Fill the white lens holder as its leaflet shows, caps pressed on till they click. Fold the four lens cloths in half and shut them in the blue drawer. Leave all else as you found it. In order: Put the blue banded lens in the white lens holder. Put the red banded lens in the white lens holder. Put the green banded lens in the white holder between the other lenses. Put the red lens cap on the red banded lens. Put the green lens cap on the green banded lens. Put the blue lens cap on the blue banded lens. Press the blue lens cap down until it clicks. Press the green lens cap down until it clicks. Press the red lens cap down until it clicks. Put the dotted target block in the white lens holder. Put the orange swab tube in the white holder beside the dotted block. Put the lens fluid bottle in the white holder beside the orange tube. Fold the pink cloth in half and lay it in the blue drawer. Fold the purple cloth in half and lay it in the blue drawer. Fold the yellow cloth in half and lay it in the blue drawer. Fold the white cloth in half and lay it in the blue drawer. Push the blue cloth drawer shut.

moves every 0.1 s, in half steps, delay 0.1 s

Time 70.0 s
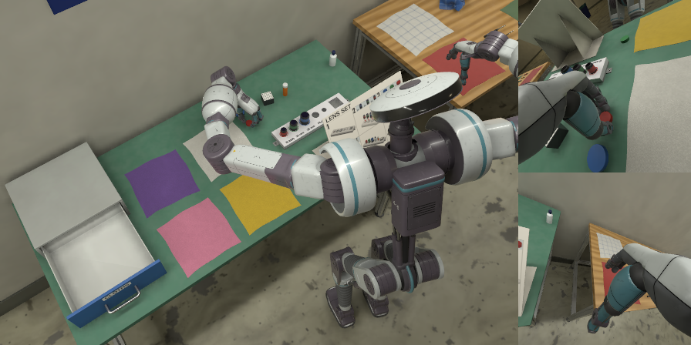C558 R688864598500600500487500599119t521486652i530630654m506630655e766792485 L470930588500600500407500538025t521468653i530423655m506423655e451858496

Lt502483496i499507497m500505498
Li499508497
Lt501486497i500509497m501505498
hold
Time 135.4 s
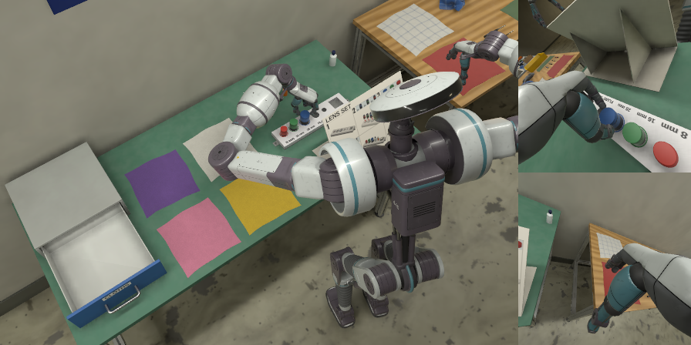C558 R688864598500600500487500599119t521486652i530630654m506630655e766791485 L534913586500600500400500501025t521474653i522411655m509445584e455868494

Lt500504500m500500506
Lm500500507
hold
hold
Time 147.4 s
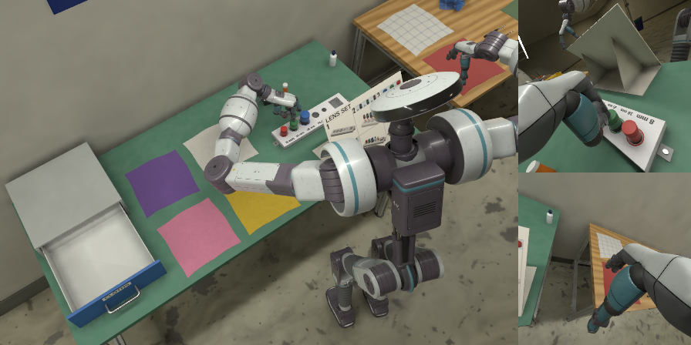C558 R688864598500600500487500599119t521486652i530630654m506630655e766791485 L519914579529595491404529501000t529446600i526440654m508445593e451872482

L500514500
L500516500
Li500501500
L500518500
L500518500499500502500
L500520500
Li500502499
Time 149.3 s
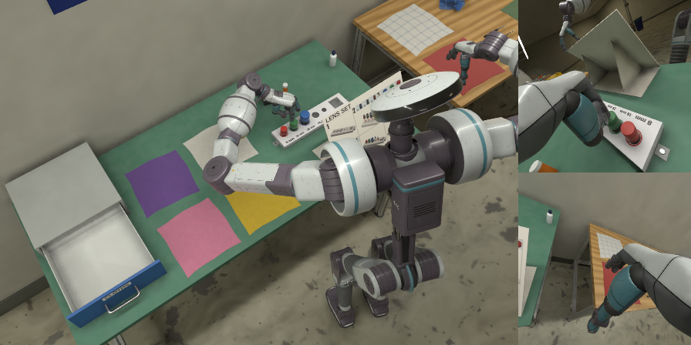C558 R688864598500600500487500599119t521486652i530630654m506630655e766791485 L517911577529595491404529501000t529446600i526440654m508445593e450871480

L468500475
L468502475
L472508480
L478512486
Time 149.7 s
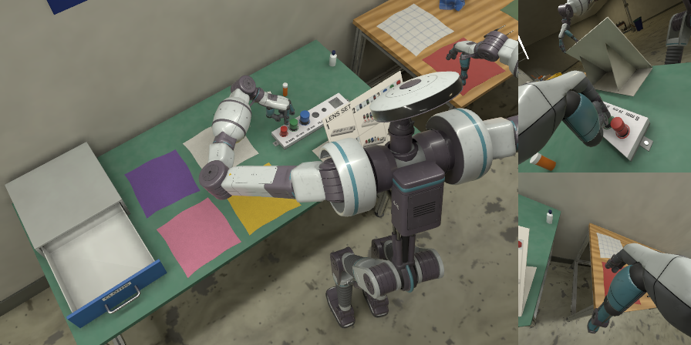C558 R688864598500600500487500599119t521486652i530630654m506630655e766791485 L511911572529595492404529501000t529446600i526440654m508445593e447870475

L485512493
L492512495
L497508498
L498504499
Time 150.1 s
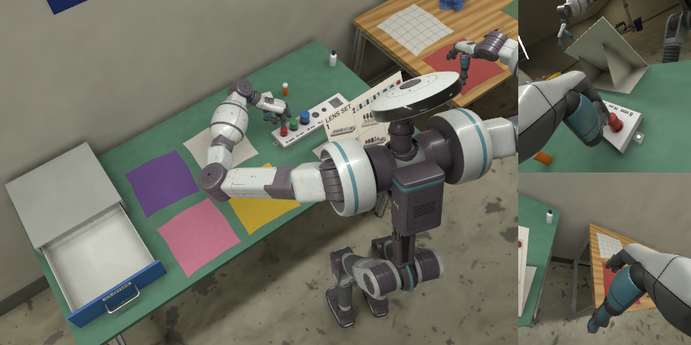C558 R688864598500600500487500599119t521486652i530630654m506630655e766791485 L508914571529595491404529501000t529446600i526440654m508445593e447870472

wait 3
L500502500
hold
L500504500
L500504500
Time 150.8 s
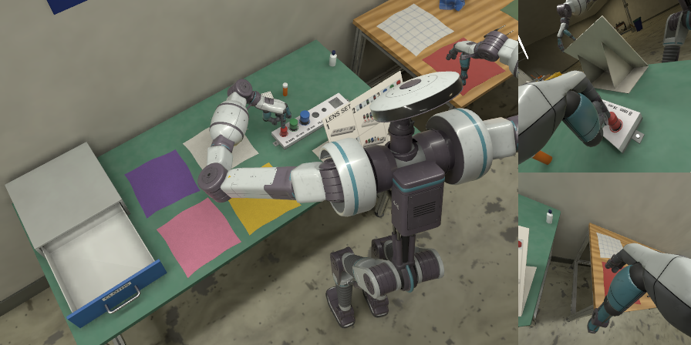C558 R688864598500600500487500599119t521486652i530630654m506630655e766791485 L508914571529595491404529501000t529446600i526440654m508445593e447870472

L500504500
hold
L500502500
L500504500
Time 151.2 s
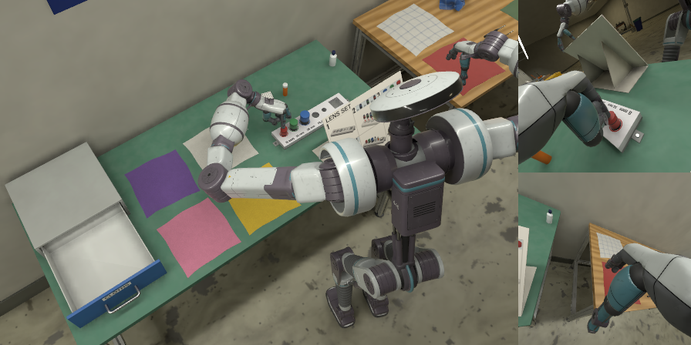C558 R688864598500600500487500599119t521486652i530630654m506630655e766791485 L508915571529595491404529501000t529446600i526440654m508445593e447870472

hold
L500502500
L500504500
hold
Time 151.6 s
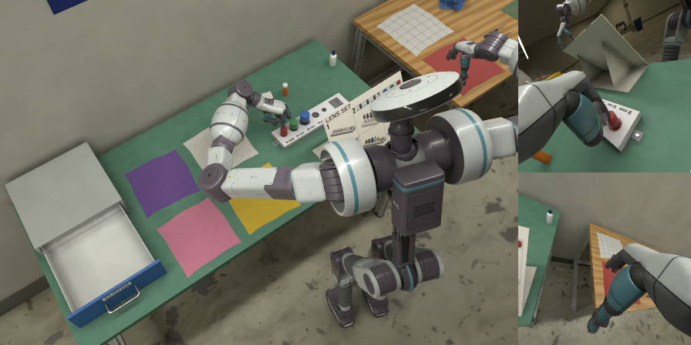C558 R688864598500600500487500599119t521486652i530630654m506630655e766791485 L508915571529595491404529501000t529446600i526440654m508445593e447870472

L500506500
Le498494503
hold
L500508500
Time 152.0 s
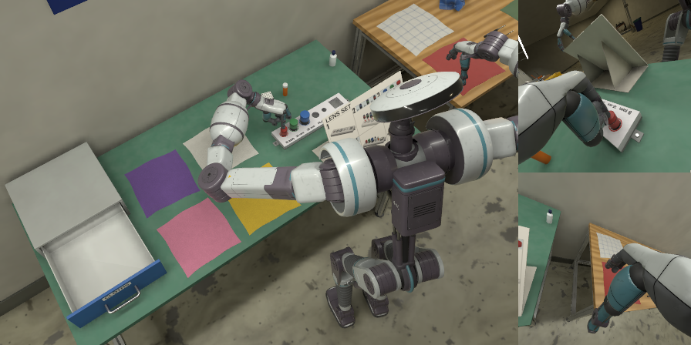C558 R688864598500600500487500599119t521486652i530630654m506630655e766791485 L508915571529595491404529501000t529446600i526440654m508445593e447870472

L500510500
hold
L500510500
L500510500
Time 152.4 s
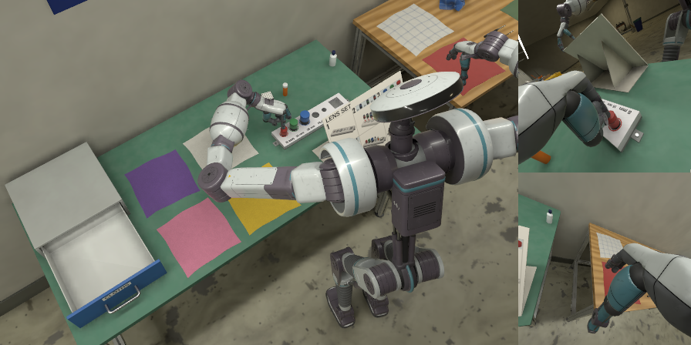C558 R688864598500600500487500599119t521486652i530630654m506630655e766791485 L508915571529595491404529501000t529446600i526440654m508445593e447869472

L500512500
hold
L500514500499500502500
Li500502499
L499516502
hold
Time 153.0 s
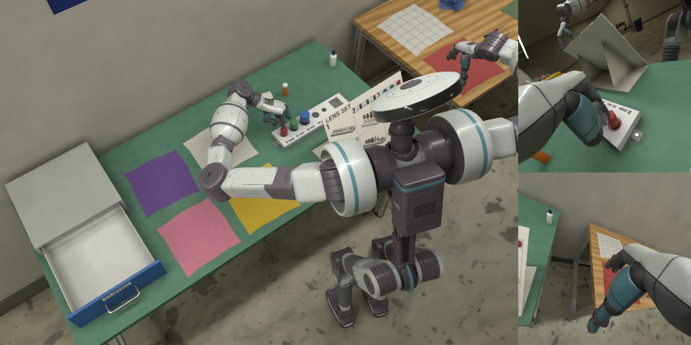C558 R688864598500600500487500599119t521486652i530630654m506630655e766791485 L508916571529595491404529501000t529446600i526440654m508445593e447870473

L500516500i499500500
L500518500i500501500
Li499500500
L499502502500500500500i500501499
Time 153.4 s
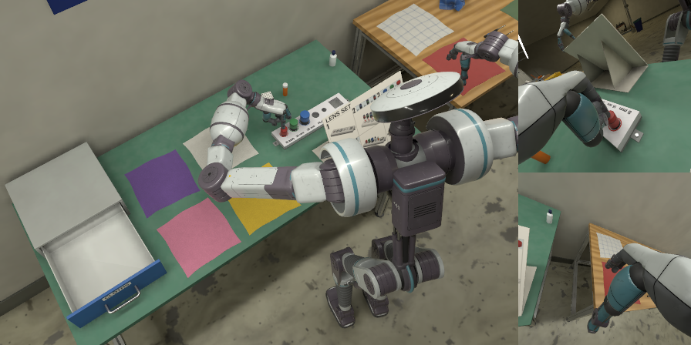C558 R688864597500600500487500599119t521486652i530630654m506630655e766791485 L508916571529595491404529501000t529446600i526440654m508445593e447870473

Li500502499
hold
L500504500i500503499
Li500504499
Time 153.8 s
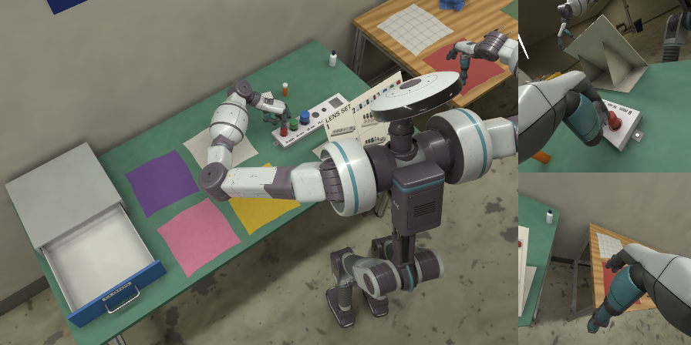C558 R688864598500600500487500599119t521486652i530630654m506630655e766791485 L508915571529595490405530501000t529445600i526440654m508445593e447870473

Li500502499
Li500504499
L500496500i500502499
L500486500501500503500
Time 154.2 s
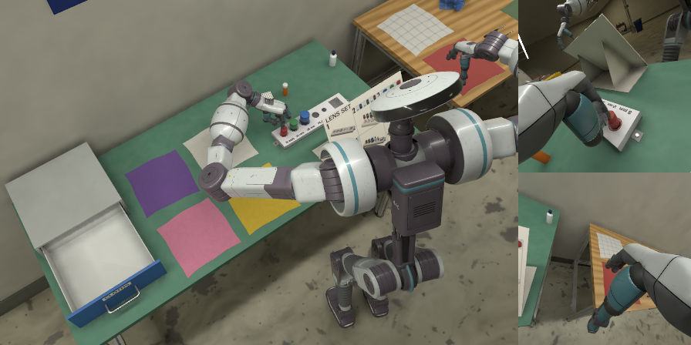C558 R688864598500600500487500599119t521486652i530630654m506630655e766791485 L508915571529595490404530501000t529446600i526441653m508445593e447870473

L498474503
L497464508502498504500i500499501
L494466513503494507500i500498501
L492476521502488508500
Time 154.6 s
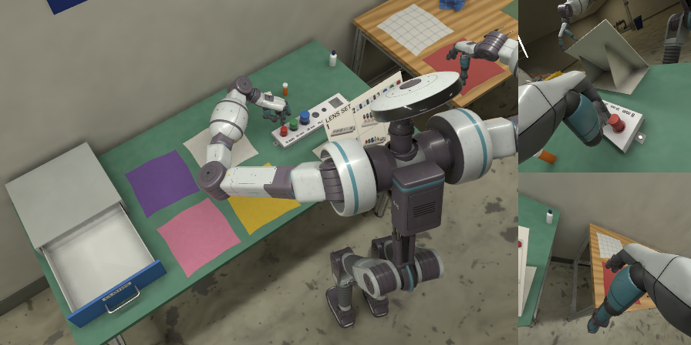C558 R688864598500600500487500599119t521486652i530630654m506630655e766791485 L507910572527596492404527500000t529445600i526441654m508445593e446868473

L489484533501486510500
L484488544501484513500
L481488556503484514500e504484531
L479492567504486512500e508484540
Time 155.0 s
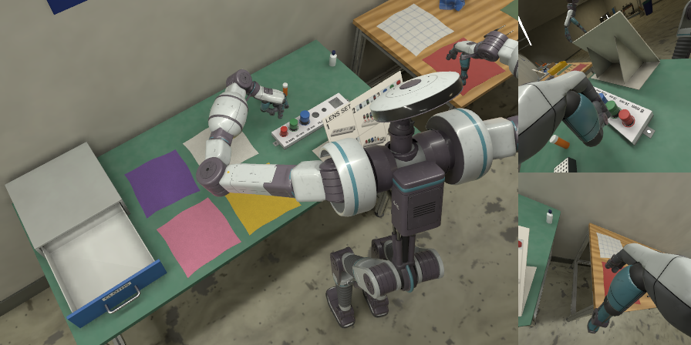C558 R688864598500600500487500599119t521486652i530630654m506630655e766791485 L504906580520598495402519490000t529445600i526440654m508445593e446865476

L475492577504486512500
L472496577502486511500
L478496564502488508500
L484500544503492507500
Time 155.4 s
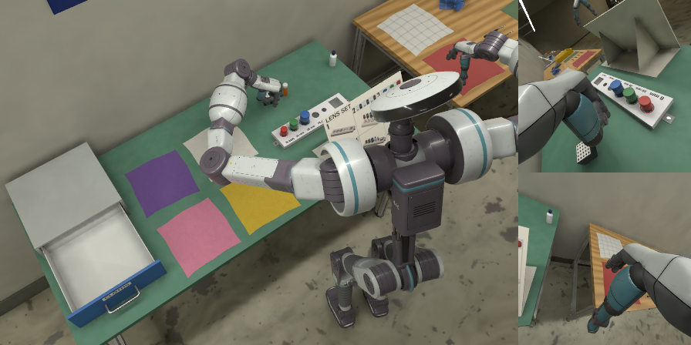C558 R688864598500600500487500599119t521486652i530630654m506630655e766791485 L498905595513599498403512481000t529445600i526440654m508445593e448863486

L492500523
hold
L500500500
hold
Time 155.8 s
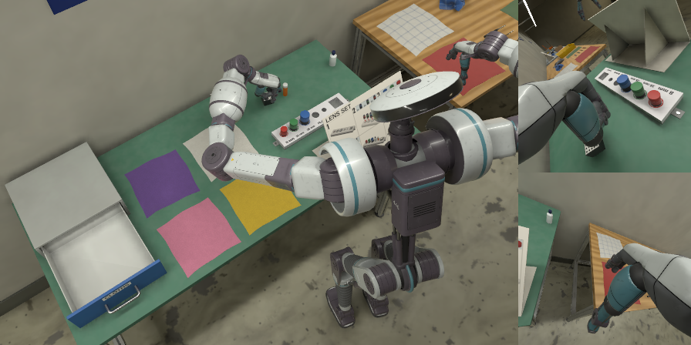C558 R688864598500600500487500599119t521486652i530630654m506630655e766791485 L497905600511599499403510479000t529445600i526440654m508445593e450862490

L500502500499500502500
Lt500499505i499495502m500500502
L500500500t499504527i499479505m499499518
Lt495528549i498453504m498477546
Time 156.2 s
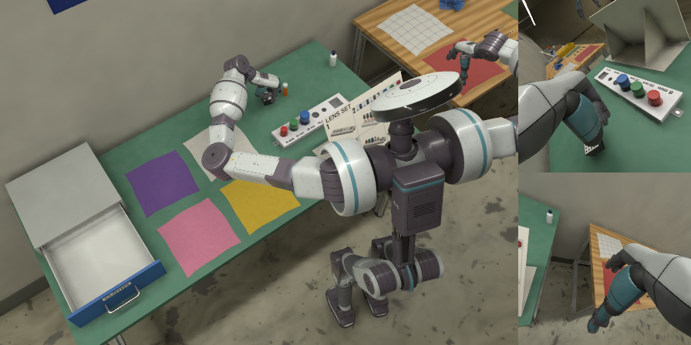C558 R688864598500600500487500599119t521486652i530630654m506630655e766791485 L497905600510599499403509479000t529445602i526437655m508446594e450862490

Lt492557547i503443499m498448556
Lt494560526i505458497m499436540
Lt497542505i505473495m499452516
Lt499520497m500475501
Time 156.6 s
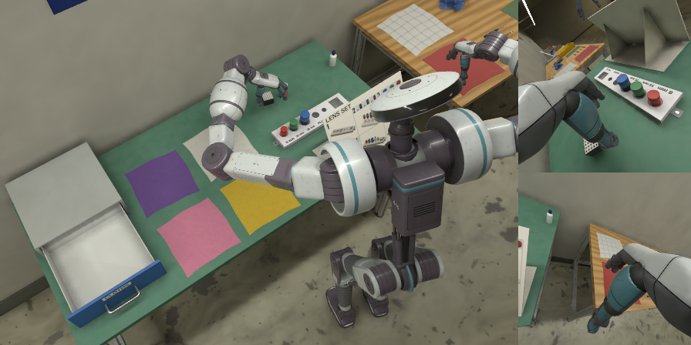C558 R688864598500600500487500599119t521486652i530630654m506630655e766791485 L497905599510600499403509479096t522501654i528379656m506391654e450862490

Lm500485500
hold
Lt500499501i500502501m500501501
L500500504t500491501i500506501m500509500
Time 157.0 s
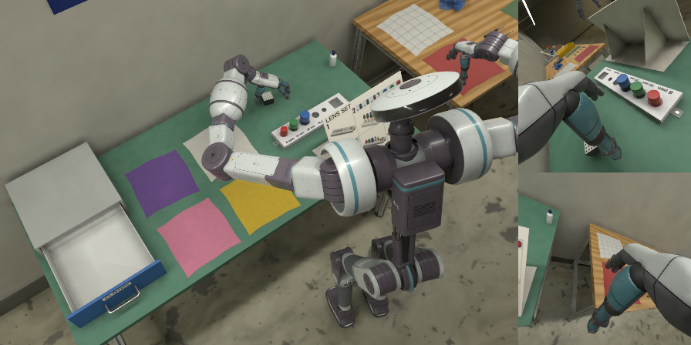C558 R688864598500600500487500599119t521486652i530630654m506630655e766791485 L497905599510600499403509479119t521513652i530370654m506370655e450862490

L499500509t500487502i500510501m500511500
L497500519501498503500t500488501i500510500m500510500
L495500530501496503500t500491501m500510500
L493500538500494504500i500506499m500511500
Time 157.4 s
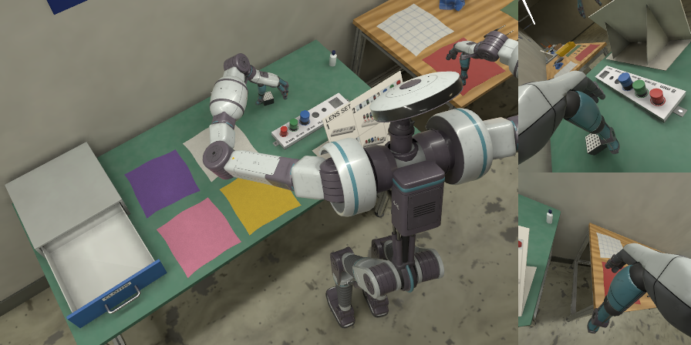C558 R688864598500600500487500599119t521486652i530630654m506630655e766791485 L496905602509600499403508478098t521501654i529383655m506383655e451862492

L492502542501494506500i500507500m500511500
L494502543501494506500t500500498i500510500m500511500e513488532
L493502541501494506500t500496499i500510500m500505500e512486529
L494502539501492506500t500492500i500509500m500504500
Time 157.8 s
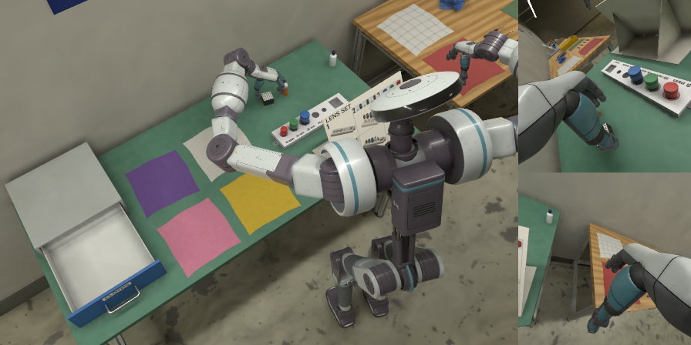C558 R688864598500600500487500599119t521486652i530630654m506630655e766791485 L495906611506600499404506474082t521497654i529392655m506397655e454861498

L494504536502492508500t500490500i500504500
L493508533502494508500t500495500i501500500m500501500
L494508532501494506500t500499500i500502500m500502500
L495512527i500502500m500501500
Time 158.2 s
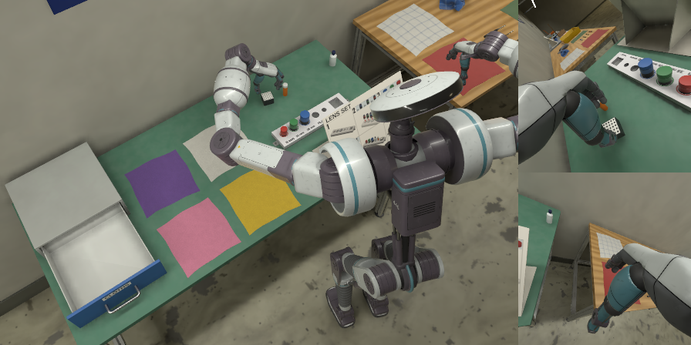C558 R688864598500600500487500599119t521486652i530630654m506630655e766791485 L493907618501600500405501469070t521488654i530398655m506399655e457859504

L498516522501498503500t500498500
L498520515
L497516508t500497500
L500508504t500501500
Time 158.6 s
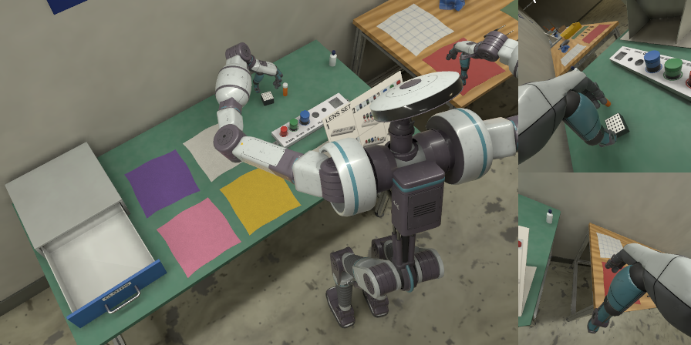C558 R688864598500600500487500599119t521486652i530630654m506630655e766791485 L492910623500600500405500468067t521487654i530400655m506400655e461859508

Lt500497500i500503500m500501500
L500500500t500499500i501500500m500500499
Li500501500
Lt500499500i500499500m500499500
Li500499500
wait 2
